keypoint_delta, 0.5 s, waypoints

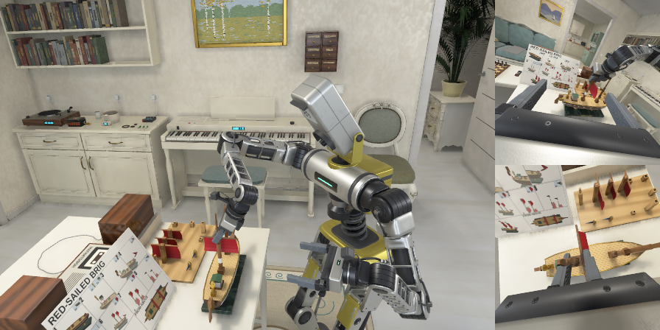R -134 714 973, -52 84 12, 16 -3 99, 23. L 110 623 728, -91 7 41, 40 -13 91, 110. Base. Camera 1725, -2 42 91, 100 4 0

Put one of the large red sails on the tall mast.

R501503500497501484503500517 L500500500 B500500500
